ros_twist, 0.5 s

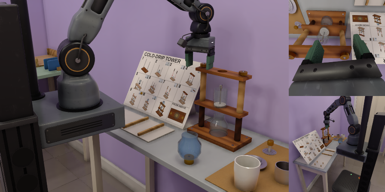R 502 -105 305, 1 0 -100, -36 93 0, 74. Base. Camera -277 -985 588, 49 81 -33, 85 -52 -2

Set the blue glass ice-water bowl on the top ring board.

twist: {linear: {x: -0.121, y: -0.084, z: -0.066}, angular: {x: 0.00, y: 0.00, z: 0.68}}
gripper: {position: 0.076}
cmd_vel: {linear: {x: 0.000, y: 0.000}, angular: {z: 0.000}}
